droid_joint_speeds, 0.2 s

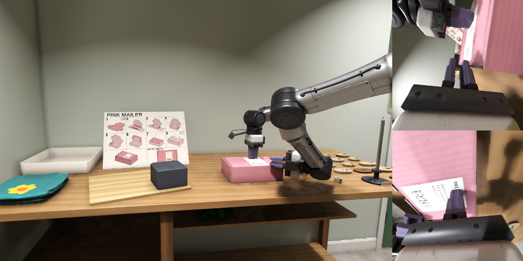R joints 68 26 -87 82 71 -80 22, 563 -119 84, 0 0 -100, 58 -81 0, 0. L joints 73 -6 -139 98 -10 -112 45, 457 -44 95, 100 -6 0, 0 0 -100, 13. Torso joints 372. Base. Camera 289 968 366, 46 -88 -15, -89 -46 1

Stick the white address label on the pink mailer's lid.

[-0.01, -0.01, -0.01, -0.01, -0.01, 0.01, 0.00, 1.00, -0.32, 0.20, 0.27, 0.27, -0.48, -0.28, -0.47, 0.68, 0.008, 0.000, 0.000, 0.00]
